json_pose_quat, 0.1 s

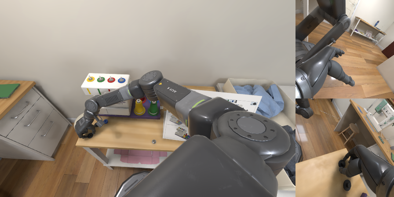R 478 45 776, 0 0 -100, 4 100 0, 15, tips 15 26 125, 15 67 125, 7 44 74, -10 40 66, -21 39 59. L -82 335 539, -77 44 -47, 51 86 -3, 96, tips 15 12 123, 21 -106 124, 4 -106 125, -13 -107 122, -28 -104 102. Base. Head -37 49. Camera 61 -46 1419, 51 -40 -76, -61 -80 1
{"right": {"position": [0.478, 0.045, 0.776], "rotation": [0.000, -0.022, -1.000, 0.001], "gripper": 0.015, "thumb": [0.015, 0.026, 0.125], "index": [0.015, 0.067, 0.125], "middle": [0.007, 0.044, 0.074], "ring": [-0.010, 0.040, 0.066], "little": [-0.021, 0.039, 0.059]}, "left": {"position": [-0.082, 0.335, 0.539], "rotation": [0.501, -0.232, -0.824, -0.124], "gripper": 0.096, "thumb": [0.015, 0.012, 0.123], "index": [0.021, -0.106, 0.124], "middle": [0.004, -0.106, 0.125], "ring": [-0.013, -0.107, 0.122], "little": [-0.028, -0.104, 0.102]}, "base": [0.000, 0.000, 0.000], "head": [-0.650, 0.851]}

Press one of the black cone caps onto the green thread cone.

{"right": {"gripper": 0.010, "thumb": [0.015, 0.031, 0.125], "index": [0.015, 0.063, 0.126], "middle": [0.006, 0.044, 0.074]}, "left": {"rotation": [0.501, -0.232, -0.824, -0.125]}}
